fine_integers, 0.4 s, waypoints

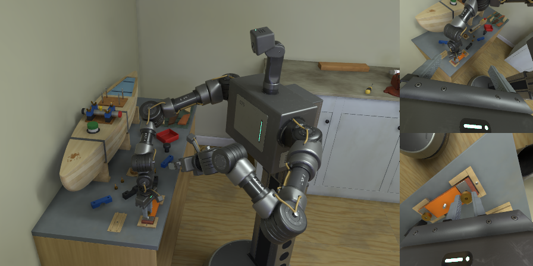R 528 -167 56, 0 0 -100, 82 58 0, 25. L 457 86 488, 0 -82 -57, -100 1 -3, 110. Base. Camera 938 1053 1273, -41 -75 -52, -89 46 4
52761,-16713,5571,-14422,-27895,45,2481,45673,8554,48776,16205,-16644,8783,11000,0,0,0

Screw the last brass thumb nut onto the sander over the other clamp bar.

52785,-16705,4670,-14416,-27904,35,1365,45674,8553,48775,16208,-16644,8783,11000,6,0,3
